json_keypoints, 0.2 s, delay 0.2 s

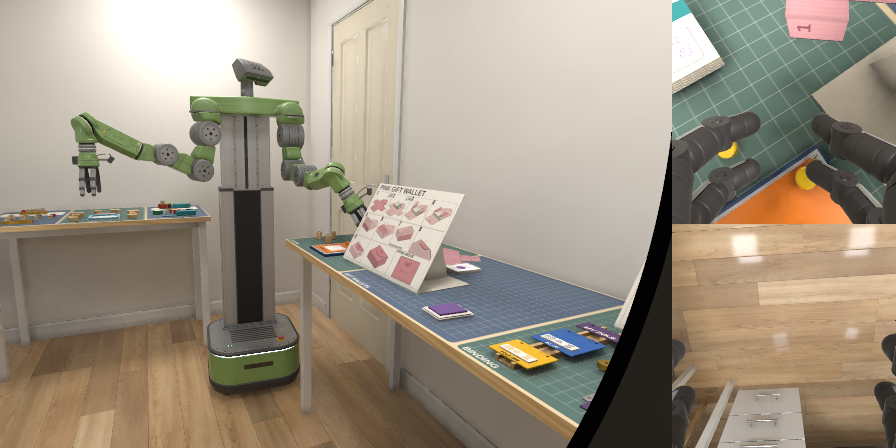R 269 -640 212, 0 0 -100, 100 6 0, 126, tips 18 -74 147, 18 74 147, -18 74 147, -18 -74 147. L 662 376 84, 27 50 -82, 88 -48 0, 33, tips 18 25 147, 18 -24 147, -18 -24 147, -18 24 147. Base. Camera 2101 -257 376, -93 32 -17, 32 95 1
{"right": {"points": [269.4, -639.6, 331.7, 196.5, -644.3, 211.7, 342.3, -634.9, 211.8], "thumb": [18.4, -73.8, 146.7], "index": [18.4, 73.7, 146.7], "middle": [-18.4, 73.7, 146.7], "ring": [-18.4, -73.7, 146.7]}, "left": {"points": [629.0, 315.7, 182.2, 685.1, 363.3, 83.8, 638.7, 388.6, 83.8], "thumb": [18.4, 25.1, 146.6], "index": [18.4, -23.7, 146.6], "middle": [-18.4, -24.3, 146.8], "ring": [-18.4, 24.1, 146.6]}, "base": [0.0, 0.0, 0.000]}

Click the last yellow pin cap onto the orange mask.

{"right": {"points": [269.3, -639.3, 331.8, 196.5, -644.1, 211.8, 342.3, -634.7, 211.9]}, "left": {"points": [605.7, 351.2, 181.6, 652.3, 408.9, 83.2, 598.7, 424.9, 83.1], "thumb": [18.4, 26.5, 146.5], "index": [18.4, -25.9, 146.6], "middle": [-18.4, -26.4, 146.7], "ring": [-18.4, 26.3, 146.6]}}
